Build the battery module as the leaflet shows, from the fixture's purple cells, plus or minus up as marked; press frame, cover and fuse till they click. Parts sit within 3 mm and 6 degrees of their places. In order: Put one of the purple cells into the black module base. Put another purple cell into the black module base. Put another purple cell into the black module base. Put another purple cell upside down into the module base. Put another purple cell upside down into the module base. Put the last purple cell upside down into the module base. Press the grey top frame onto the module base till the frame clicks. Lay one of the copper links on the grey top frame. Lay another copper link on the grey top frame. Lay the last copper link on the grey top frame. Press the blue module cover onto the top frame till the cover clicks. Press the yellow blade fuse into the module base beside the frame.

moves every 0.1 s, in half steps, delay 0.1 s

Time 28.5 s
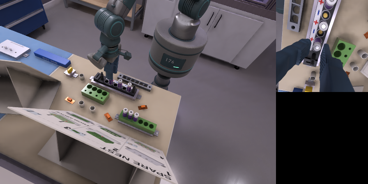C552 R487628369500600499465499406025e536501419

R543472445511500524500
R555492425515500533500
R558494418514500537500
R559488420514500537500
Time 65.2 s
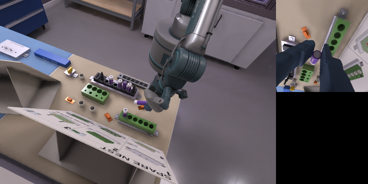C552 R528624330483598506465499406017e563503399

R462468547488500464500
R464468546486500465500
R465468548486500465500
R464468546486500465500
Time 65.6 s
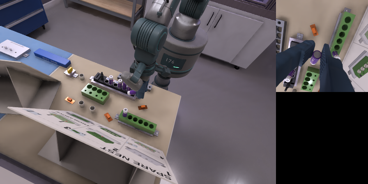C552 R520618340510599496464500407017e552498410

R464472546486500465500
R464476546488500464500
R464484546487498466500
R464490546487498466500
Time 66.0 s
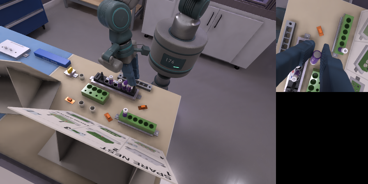C552 R512613349535593487464500407017e541499417

R465500548486500465500
R463506548487500464500
R463512548486500465500
R466512545488500468500
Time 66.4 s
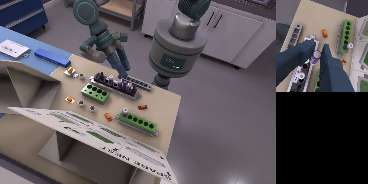C552 R503612359557579479465500406017e527506421

R475510535491500476500
R485506523494500483500
R496502512
R500498504499500498500
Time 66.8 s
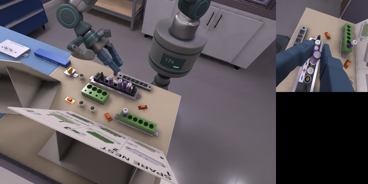C552 R497615366571565473465500406017e516516424

hold
hold
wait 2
R505498502
hold
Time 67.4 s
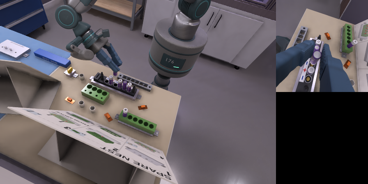C552 R496615366572564473465500406017e515517425

R504498500
hold
hold
hold
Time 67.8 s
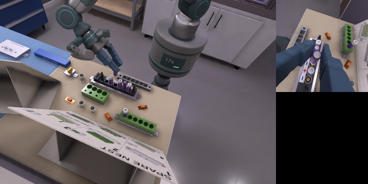C552 R497615366572564473465500406017e515517424

R504510500
R504528500
R504546500498500501500
R503554501
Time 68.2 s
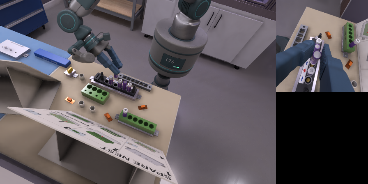C552 R497620366572564473465500406017e514518424

R503552503
R503542503
R503532501
R503524501
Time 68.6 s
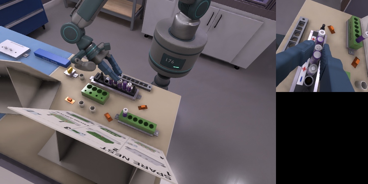C552 R497630366572564473465499406017e511524422

R503516501
R503508501
R503502501
hold
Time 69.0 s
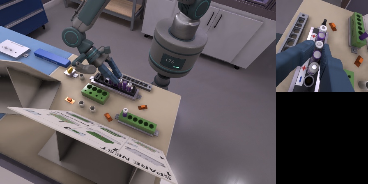C552 R497634366571564473465499406017e510527421

hold
R503498501500500500510
R503498501500500500508
hold
hold
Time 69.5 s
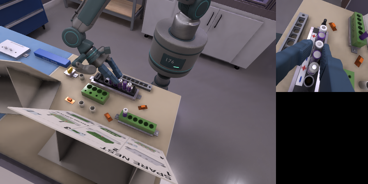C552 R497634366572564473465499406025e510527421

R503494501
R503482501
R502468499501500502504
R502450495501500504500
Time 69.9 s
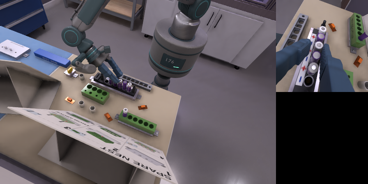C552 R497632366571564473465499406025e510527421

R505442492504500509500
R510460481507500519500
R513484472511500528500
R515500466513500534500
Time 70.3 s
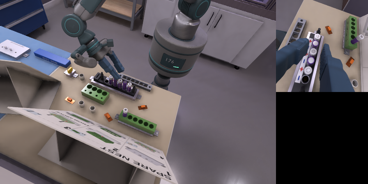C552 R498624363565572475465499406029e516518422

R515500466514500537500
R516500468514500537500
R514498469514500537500
R513496467514500535500
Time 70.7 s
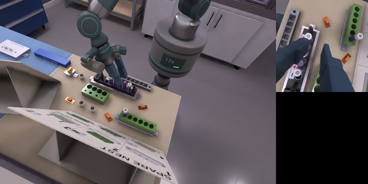C552 R501624356543589483465499406029e527509417

R513492467514500535500
R513492467514500537500
R514490469514500537500
R514488469514500537500
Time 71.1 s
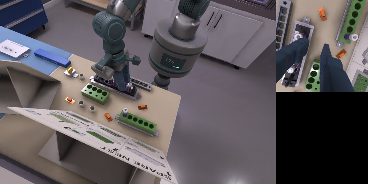C552 R503624348519598493465500406029e538504413

R513486467514500536500
R513488467514500536500
R513488467514500537500
R514490469514500537500
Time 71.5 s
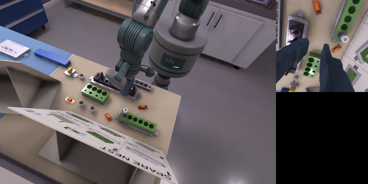C552 R505621341493600503465500406029e549502407

R514492469513500536500
R512496470513500536500
R512496470514500537500
R512500470514500537500
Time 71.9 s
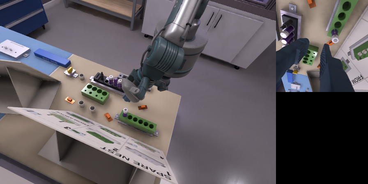C552 R508620334467594512465500406029e557504400

R512504470514500537500
R513508472513500536500
R513510472513500536500
R511512472513500536500
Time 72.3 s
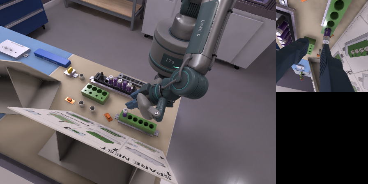C552 R510622327444580521465500406029e565512390

R511514472512500534500
R508520482509500524500
R504526492505500513500
R499518503
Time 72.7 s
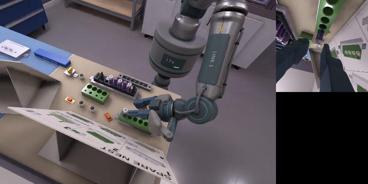C552 R512626322429565527464500407029e570525380

hold
hold
R501496502
hold
hold
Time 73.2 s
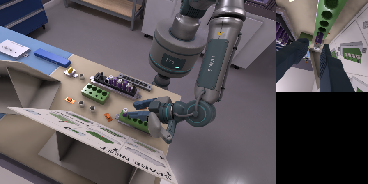C552 R512628322428564527465500407029e571527379

hold
R499496503
hold
R499498503
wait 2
R495504504
R488514508
R481528511
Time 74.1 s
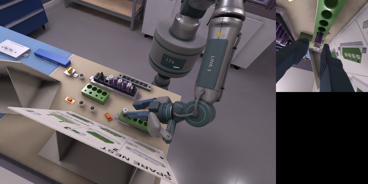C552 R511629322428564527465500407029e570528378

R475536513
R481528511
R491514510498500501483
R498504507
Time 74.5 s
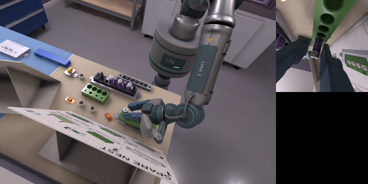C552 R507635324428564527464500407029e567531377

hold
hold
hold
R501498504500500500494
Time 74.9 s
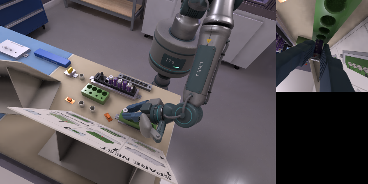C552 R507636325428564527464499407016e567531378

hold
hold
R501486504
R501472504
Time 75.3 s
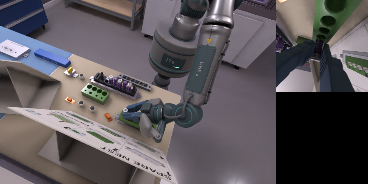C552 R507636325428564527465499406016e567530378

R501454502499500498500
R503444501500500494500
R510452498494500485500
R518468496491500476500
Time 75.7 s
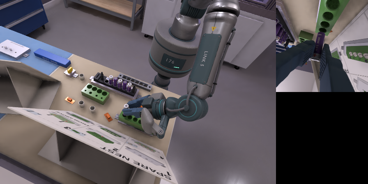C552 R507626325430567526465500406016e568525380

R521480494489500470500
R522486492487500464500
R525490493486500463500
R525492493484500463500
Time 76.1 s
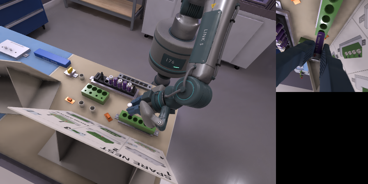C552 R512623323447583520465500406016e566517386

R527496492485500465500
R527498492486500464500
R526502490486500463500
R526504490486500463500
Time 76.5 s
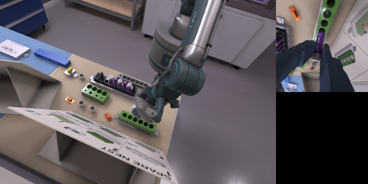C552 R518623321470595511465500406016e562512391

R529506491486500463500
R529504493486500463500
R529506493486500463500
R527506492486502463500
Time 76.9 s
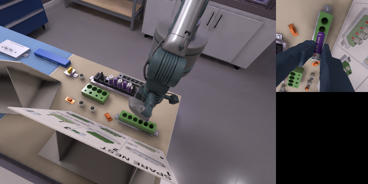C552 R523624319497600501465500406016e557511394

R527510492486502463500
R526512494486500463500
R526512494486500465500
R523512493486500465500
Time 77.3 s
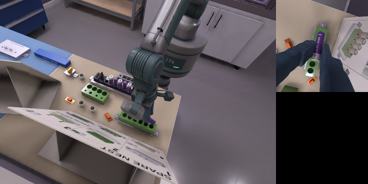C552 R529627317523597492464500407016e550513395

R524514495485500463500
R522516496486500463500
R522514496485500463500
R520514496486500465500
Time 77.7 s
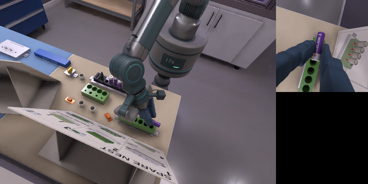C552 R533630315547587483464500407016e543519394

R516516498490500474500
R510516498494500485500
R506510500
hold
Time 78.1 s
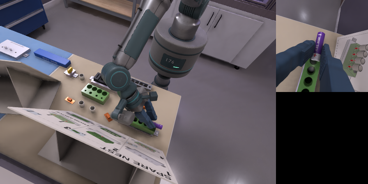C552 R535634314560577478465500406016e537526393

hold
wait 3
R505498502
hold
hold
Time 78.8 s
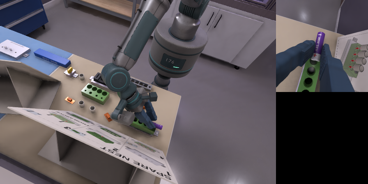C552 R535634314560577478465501406016e537526393

hold
R503500501
R503502503
R503506503498502501500
R503510503498504501500
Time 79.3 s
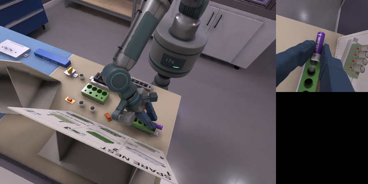C552 R536635314560577478465501406016e537526393

R503508501
R503506501
hold
R503498501500500500510
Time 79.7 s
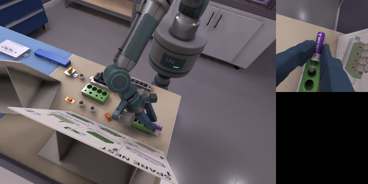C552 R536637314560577476463500407016e537527392

R503496501500500500507
hold
hold
R503498501501500502500
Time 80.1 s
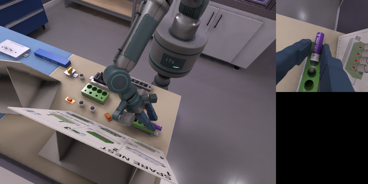C552 R536637314560577476463500407023e537527392

R503496501503500507500
R503494501505500513507
R504492500509500522500
R506492500513500531500
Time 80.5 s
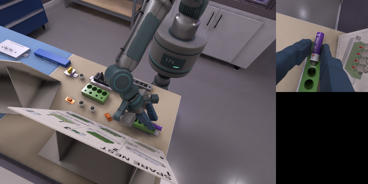C552 R536637314556580478463500407024e539525392

R510494498513500538500
R512494497513500538500
R514496497515498537500
R514498497515498537500
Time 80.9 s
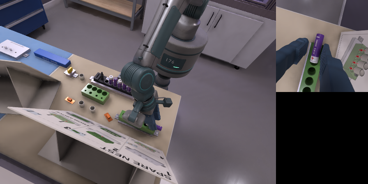C552 R537636314535593485463499407030e548519392

R514498497515500537500
R514496499515500537500
R514496499515500537500
R514498497515500537500
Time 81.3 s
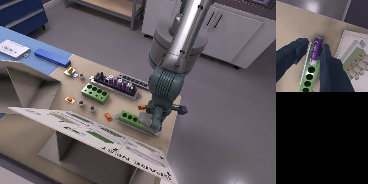C552 R540636313509599496464500407030e559516389

R512498497515498537500
R513498499515498537500
R513498499515500537500
R514498497514500535500
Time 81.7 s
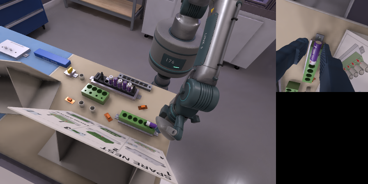C552 R542636312483598506465500406030e569518385

R514498497514500535500
R513500499514500537500
R511498500516500537500
R510498498516498535500
